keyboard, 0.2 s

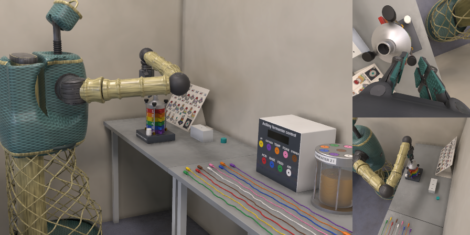R -168 511 2750, 0 100 0, -97 0 25, 30. Base. Camera 780, 0 23 97, 100 -2 0

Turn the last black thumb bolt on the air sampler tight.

> q7
